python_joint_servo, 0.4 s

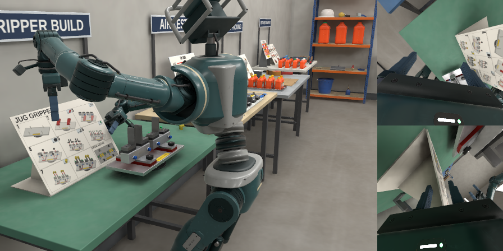R joints 63 30 -73 58 -40 74 118, 528 -62 107, -21 91 -36, -86 0 51, 40. L joints 143 72 -123 106 -71 103 -103, 381 383 316, 0 0 -100, 71 -71 0, 110. Torso joints 390. Base. Camera -431 1210 578, 39 -88 -27, -91 -41 0
right.servo_j([1.099, 0.516, -1.282, 1.006, -0.706, 1.292, 2.058])
right.gripper.move(0.040)
left.servo_j([2.504, 1.263, -2.149, 1.854, -1.231, 1.806, -1.804])
left.gripper.move(0.110)
torso.move(0.390)
base.move(0.000, 0.000, 0.000)

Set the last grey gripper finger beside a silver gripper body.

right.gripper.move(0.000)
